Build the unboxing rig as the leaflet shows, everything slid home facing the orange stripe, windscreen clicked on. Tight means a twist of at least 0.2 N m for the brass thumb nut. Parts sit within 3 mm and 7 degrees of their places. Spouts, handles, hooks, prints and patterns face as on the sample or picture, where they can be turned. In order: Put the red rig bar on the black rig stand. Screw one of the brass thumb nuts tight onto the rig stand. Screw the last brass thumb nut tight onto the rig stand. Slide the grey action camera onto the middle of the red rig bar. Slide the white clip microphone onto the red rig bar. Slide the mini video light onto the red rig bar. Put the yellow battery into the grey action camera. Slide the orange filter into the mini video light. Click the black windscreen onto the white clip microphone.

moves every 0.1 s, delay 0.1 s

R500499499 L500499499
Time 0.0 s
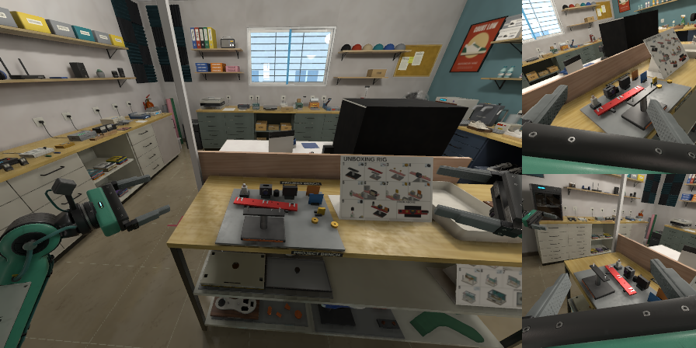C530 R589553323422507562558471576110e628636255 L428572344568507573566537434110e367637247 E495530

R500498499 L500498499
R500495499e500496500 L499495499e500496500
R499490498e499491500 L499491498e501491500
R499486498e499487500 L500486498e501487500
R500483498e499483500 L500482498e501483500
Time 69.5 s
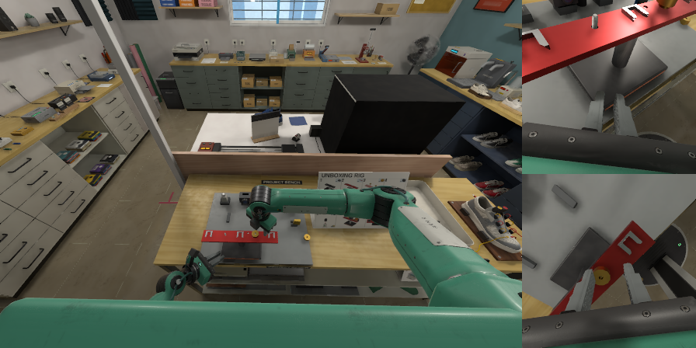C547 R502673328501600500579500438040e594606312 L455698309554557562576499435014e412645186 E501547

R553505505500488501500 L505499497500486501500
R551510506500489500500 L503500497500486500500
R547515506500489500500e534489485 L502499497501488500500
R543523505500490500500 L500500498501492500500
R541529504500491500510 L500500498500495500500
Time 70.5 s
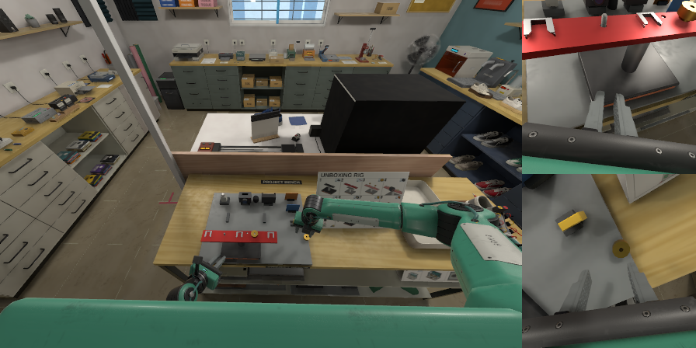C547 R548698334500600500596500471050e622602294 L456697308536557573590500456014e434643178 E501547

R511510501500498500500
R504504500500499500500
hold
hold
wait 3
L499500499
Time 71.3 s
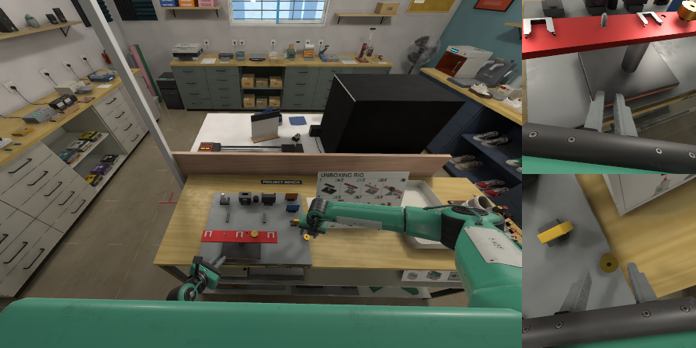C547 R552701335500600500596500473050e623603293 L456697308536557573590500456014e434643178 E501547

R498499499
Re498498503
hold
hold
R500505499
R501510499
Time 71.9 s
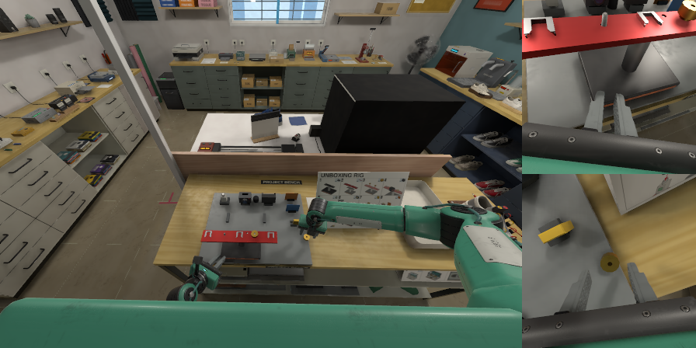C547 R551701335500600500596500473050e623603294 L456698308536557573590500456014e433643178 E501547

R501514500
R500515500
R500513499
R500509499
R499505499
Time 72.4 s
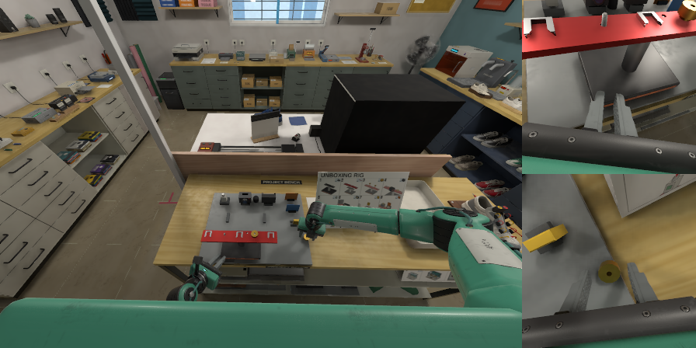C547 R552709335500600500596500473050e620606293 L456698308536557573590500456014e433643178 E501547

R499501499
hold
R500499499500501500460
R499499499500501500460
R499499499500500500462
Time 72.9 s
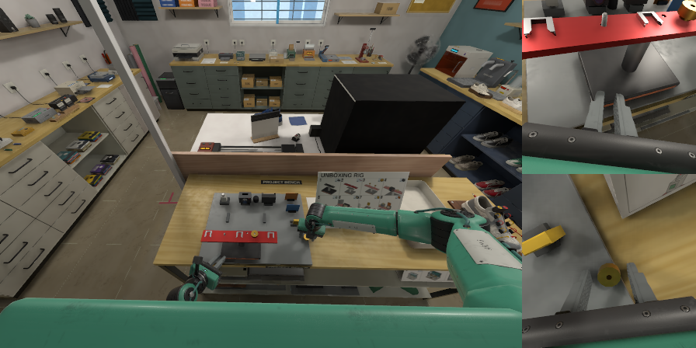C547 R552710335500600500596500472029e620607293 L456698308536557573590500456014e433643178 E501547

hold
R500498499
R499493499
R497488500
R489484502500498500500
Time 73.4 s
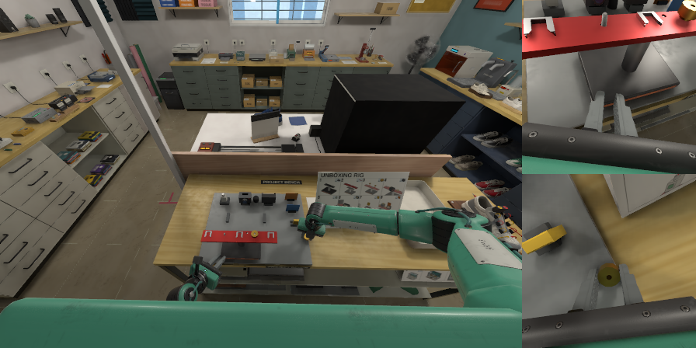C547 R551707335500600500596500473028e621606294 L456698308536557573590500456014e433643178 E501547

R478481505500496500500
R466479509500495500500e481496520
R459478510500494500500e475496524
R456476510500494500500
R456476509500493500500
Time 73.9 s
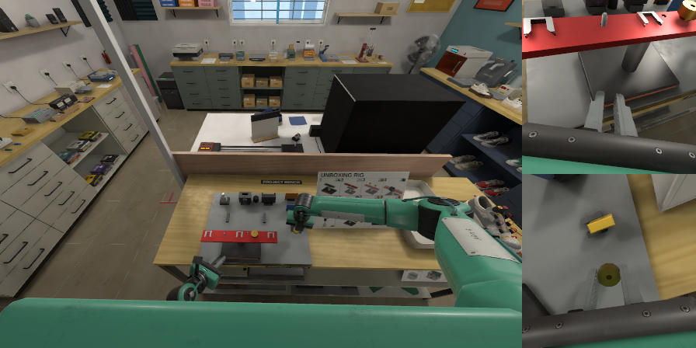C547 R533696340500600500598500482028e611604303 L456697308536557573590500456014e434643178 E501547

R456476506500493500500
R456476502501493500500
R456475498501493500500
R456476495500493500500
R456475494500493500500e467492517
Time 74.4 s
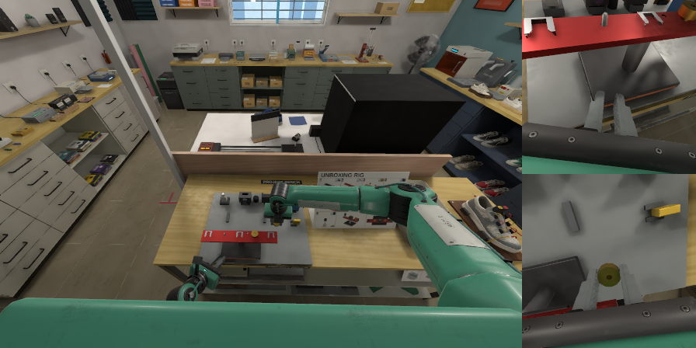C547 R509683341500600500600500496028e594602313 L456697308536557573590500456014e434643178 E501547

R456476493500493500500
R456478493500493500500
R455482491500493500500
R456489485500493501500
R456496478500492501500
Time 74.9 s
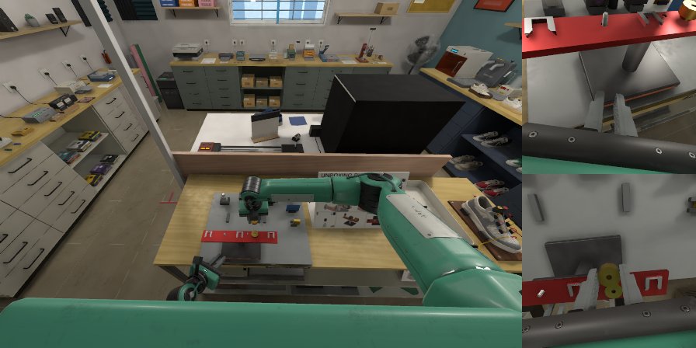C547 R484673336500600500600500509028e575600320 L456698308536557573590500456014e434643177 E501547

R457499474500492500500
R459499473500493500500
R463501475500494500500
R469503479501495500500
R479502485501496501500
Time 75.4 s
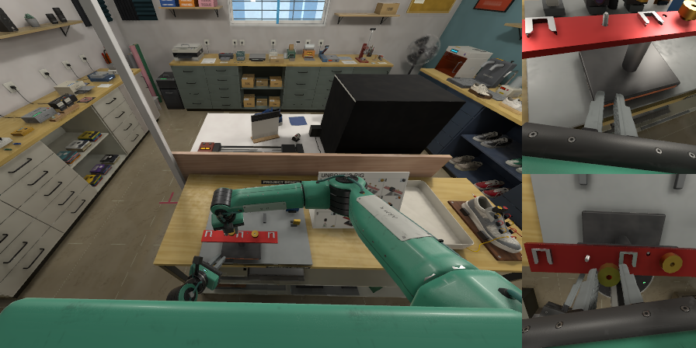C547 R463674323501600500598499522028e555603320 L456698308536557573590500456014e434643178 E501547

R488501491500497501500
R495501495 L501499499
hold
hold
hold
hold
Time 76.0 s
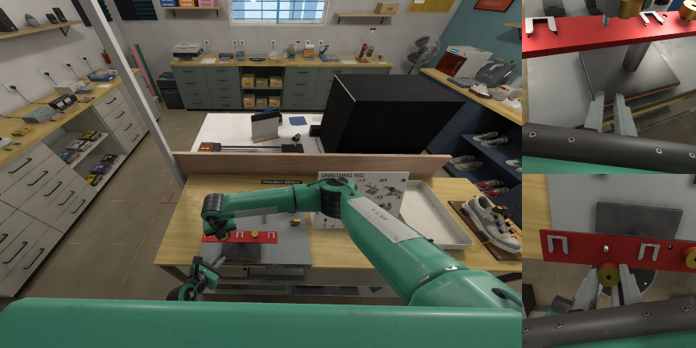C547 R459675321500600500597500525028e552604319 L456698308536557573590500456014e434643178 E501547

hold
R503499499
hold
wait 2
R500499501 L502503504
R499499503 L505507509
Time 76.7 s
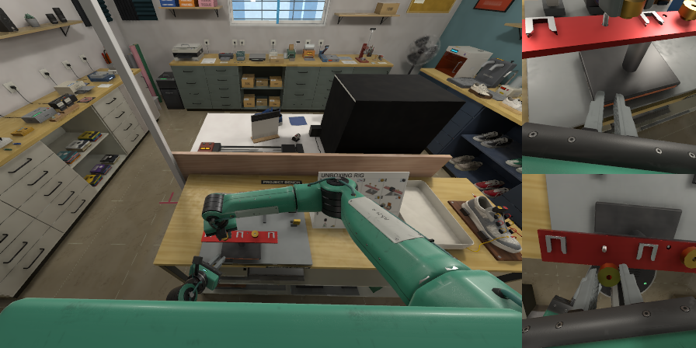C547 R460675321500600500597500525028e552604319 L456698308536557573590500456014e434644179 E501547

R498499507 L507510513
R498500510 L507512515
R498502510 L505512510
R498504508 L502510504
R498503504 L501508501
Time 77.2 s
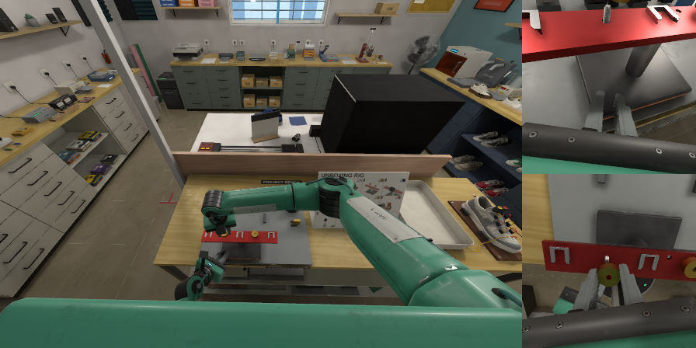C547 R458676325500600500597500525028e550604319 L459704314536558573590500456014e435647185 E501547

R499502502 L501507500
R500502501
hold
R500501500
R500501500
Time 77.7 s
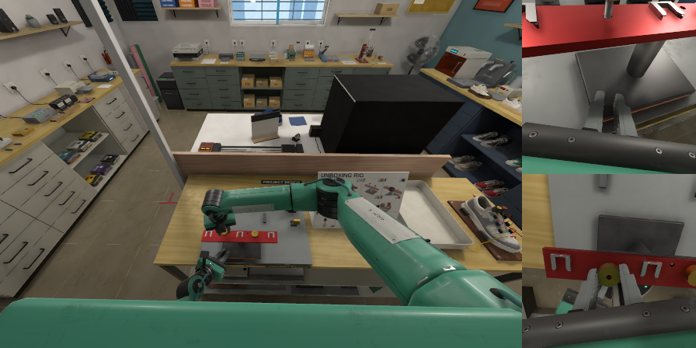C547 R458678327500600500597500525028e549604319 L459705316537556574590500456014e434648186 E501547

R501501499
R501502499
R501503499
R500503499
R500503500
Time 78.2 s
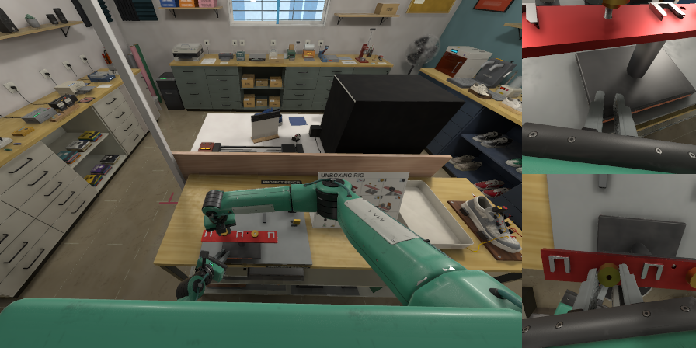C547 R458679327500600500597500525028e549605319 L459705316537556574590500456014e434648186 E501547

R501504500
hold
R501500499
hold
hold
R501500499500520499500
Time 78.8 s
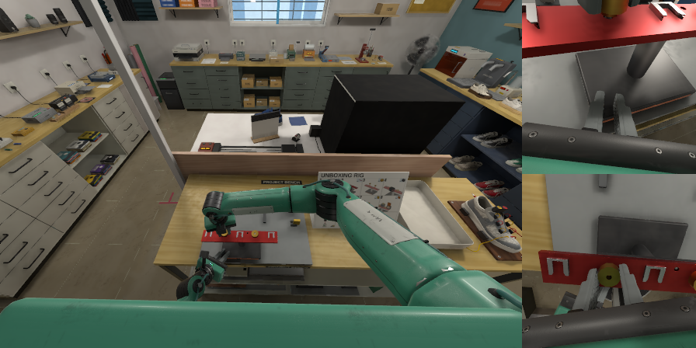C547 R458680327500600500597500525028e549606318 L459705316537556574590500456014e434648186 E501547

R501500499500541499500
R501500499500548499500
R501500499500548499500
R501499499500548499500
R501499499499548499500
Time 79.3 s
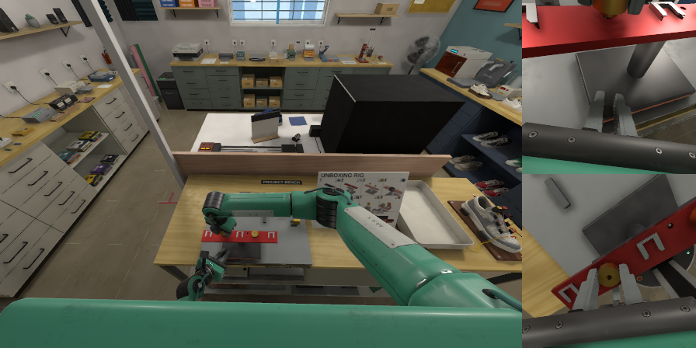C547 R458680327500600500582500443028e550613314 L459705316537556574590500456014e434648186 E501547

R500499499499547499500
R500499499499547499500
R500499499499548500500
R500499499499545500500
R500499499499528500500
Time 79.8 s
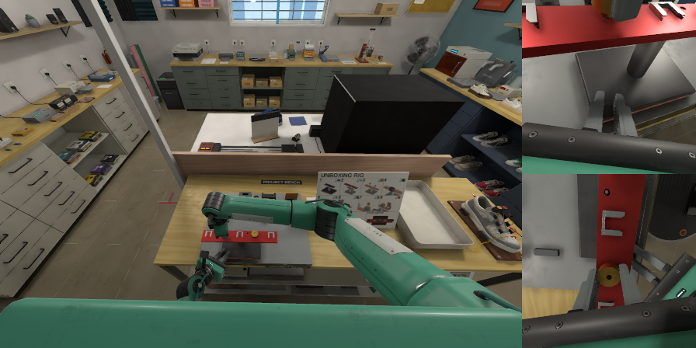C547 R458681327500600500507500400028e549621308 L459705316537556574590500456014e434648186 E501547

hold
R500499499499501500500
hold
R500499499499500500512
hold
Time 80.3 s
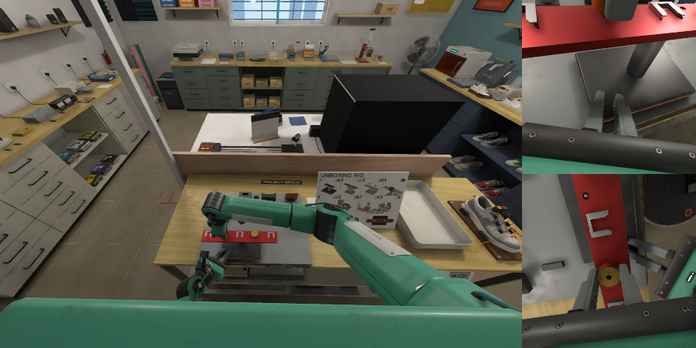C547 R458680327500600500498500400040e549622308 L459705316537556574590500456014e434648186 E501547

hold
hold
R501500499500496500500
R501500499500477500500
R501499500500456500500
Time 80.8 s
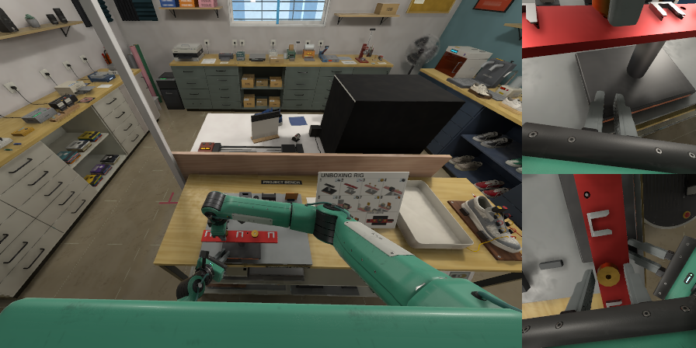C547 R458681327500600500514500401040e549620309 L459705316537556574590500456014e434648186 E501547

R501499501500447501500
R501500500500446501500
R500499499500446501500
R500499499500446501500
R500499499500446500500
